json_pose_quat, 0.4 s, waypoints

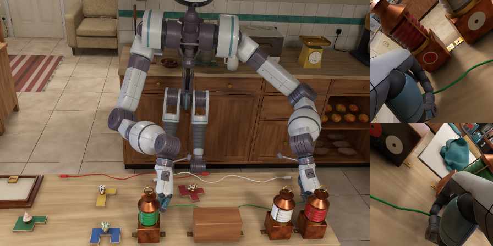R 812 -67 21, 7 -18 -98, 100 7 6, 0, tips 24 49 132, 27 68 134, 9 54 88. L 740 538 26, 4 17 -98, -98 -19 -7, 0, tips 24 -48 132, 28 -68 134, 8 -54 89. Base. Camera 1848 21 1035, -86 -1 -51, -4 100 5
{"right": {"position": [0.812, -0.067, 0.021], "rotation": [0.090, 0.679, 0.727, -0.042], "gripper": 0.000, "thumb": [0.024, 0.049, 0.132], "index": [0.027, 0.068, 0.134], "middle": [0.009, 0.054, 0.088]}, "left": {"position": [0.740, 0.538, 0.026], "rotation": [0.079, -0.769, 0.633, 0.042], "gripper": 0.000, "thumb": [0.024, -0.048, 0.132], "index": [0.028, -0.068, 0.134], "middle": [0.008, -0.054, 0.089]}, "base": [0.000, 0.000, 0.000]}

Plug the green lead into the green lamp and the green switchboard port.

{"right": {"position": [0.819, -0.075, 0.052], "rotation": [0.129, 0.581, 0.803, -0.026], "thumb": [0.025, 0.050, 0.132], "index": [0.028, 0.066, 0.134], "middle": [0.009, 0.054, 0.083]}, "left": {"position": [0.750, 0.486, 0.082], "rotation": [0.113, -0.694, 0.710, 0.035], "thumb": [0.025, -0.052, 0.130], "index": [0.029, -0.063, 0.132], "middle": [0.008, -0.054, 0.082]}}
